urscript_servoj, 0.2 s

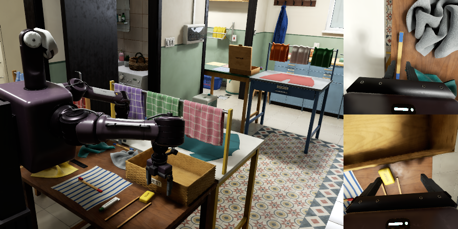R joints 97 59 -116 113 -71 -4 142, 417 -269 83, 0 0 -100, 0 -100 0, 110. L joints 86 12 -127 30 -65 30 31, 652 263 50, 0 0 -100, -100 -10 0, 28. Torso joints 751. Base. Camera -416 -1057 839, 71 62 -34, 67 -75 3
servoj([1.7015, 1.0367, -2.0209, 1.9642, -1.2310, -0.0674, 2.4727]) # right
rq_move(0) # right
servoj([1.5037, 0.2133, -2.2130, 0.5225, -1.1415, 0.5170, 0.5450]) # left
rq_move(190) # left
set_torso([0.751])
set_base([0.000, 0.000, 0.0000])

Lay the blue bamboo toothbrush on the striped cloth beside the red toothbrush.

servoj([1.7015, 1.0369, -2.0209, 1.9653, -1.2311, -0.0678, 2.4735]) # right
servoj([1.4469, 0.1160, -2.3307, 0.3370, -1.1128, 0.6571, 0.5297]) # left
set_base([0.000, 0.000, 0.0005])
